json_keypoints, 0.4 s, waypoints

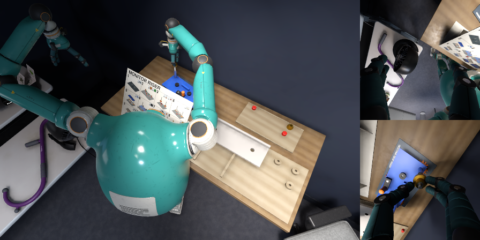R 604 -34 1021, 0 0 -100, 100 1 0, 22, tips 0 -20 145, 12 19 146, -12 19 147. L 332 410 1217, -1 -1 -100, 0 -100 1, 126, tips 0 75 145, 12 -74 147, -12 -74 147. Base. Camera -335 -225 1876, 53 10 -84, 14 -99 -3
{"right": {"points": [604.3, -33.9, 1141.3, 582.6, -34.4, 1021.4, 624.8, -34.2, 1021.2], "thumb": [0.0, -20.1, 145.2], "index": [11.5, 19.1, 146.3], "middle": [-11.5, 19.3, 147.0]}, "left": {"points": [332.8, 410.5, 1336.6, 331.7, 336.7, 1217.1, 331.9, 482.8, 1216.2], "thumb": [0.0, 75.1, 145.4], "index": [11.5, -74.0, 146.6], "middle": [-11.5, -74.0, 146.6]}, "base": [0.0, 0.0, 0.000]}

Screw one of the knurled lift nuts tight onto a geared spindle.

{"right": {"points": [604.5, -33.8, 1137.3, 588.4, -35.4, 1017.4, 619.0, -33.3, 1017.2], "thumb": [0.0, -16.2, 145.8], "index": [11.5, 14.5, 146.9], "middle": [-11.5, 15.0, 147.0]}, "left": {"points": [332.0, 410.9, 1336.1, 331.0, 337.1, 1216.5, 331.1, 483.2, 1215.6]}, "base": [0.1, 0.0, 0.000]}
